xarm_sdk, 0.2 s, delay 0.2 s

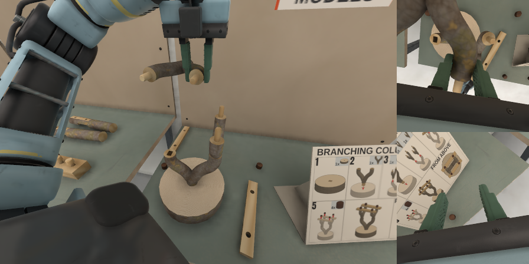R 542 -374 325, 69 -3 -72, -5 -100 -1, 50. L 445 266 441, 12 7 -99, 48 -88 0, 31. Base. Head 41 36. Camera 208 58 514, 61 53 -59, 66 -75 0
right.set_servo_cartesian([542.1, -374.3, 324.6, -179.6, -43.5, -3.0])
right.set_gripper_position(387)
left.set_servo_cartesian([445.0, 265.9, 441.5, -179.9, -8.0, 28.6])
left.set_gripper_position(240)
base.move(0.0, 0.0, 0.0)
head.move(41.0, 36.0)

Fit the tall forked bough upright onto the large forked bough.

right.set_servo_cartesian([541.9, -374.7, 324.6, -179.5, -43.6, -3.1])
right.set_gripper_position(391)
left.set_servo_cartesian([444.9, 265.2, 441.7, -179.8, -8.2, 28.6])
left.set_gripper_position(8)
base.move(-46.1, 50.3, 0.0)
